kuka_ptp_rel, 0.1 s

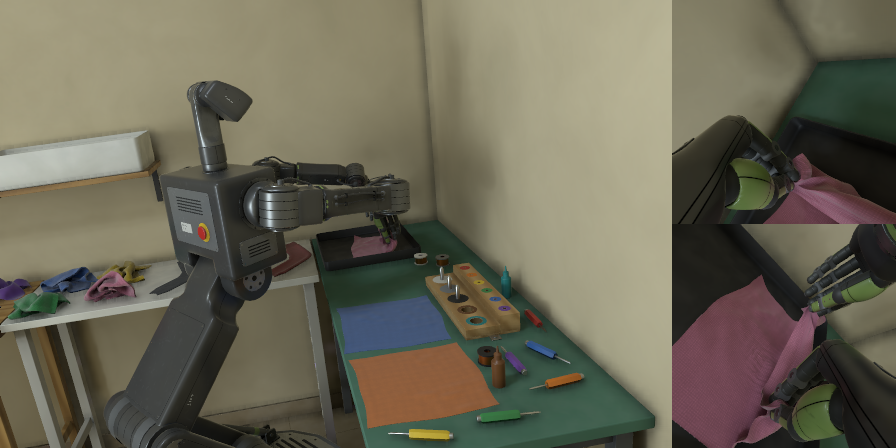R joints 81 14 -95 68 -115 46 -166, 621 4 53, 13 -13 -98, 69 72 -1, 0, tips 14 39 124, 21 50 125, 5 51 127, -13 46 122, -28 49 109. L joints 86 11 -98 49 -126 61 -110, 713 120 85, 6 2 -100, -94 -33 -6, 0, tips 12 -45 124, 22 -49 125, 3 -51 127, -13 -47 122, -28 -48 110. Torso joints 353. Base. Camera -694 -1220 663, 64 71 -29, 71 -69 -12

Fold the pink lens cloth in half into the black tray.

R: PTP_REL {A1 -0.10, A2 0.22, A3 0.07, A4 0.96, A5 0.31, A6 -0.06, A7 -0.20}
L: PTP_REL {A1 0.01, A2 0.92, A3 -0.16, A4 1.44, A5 0.08, A6 0.87, A7 0.64}
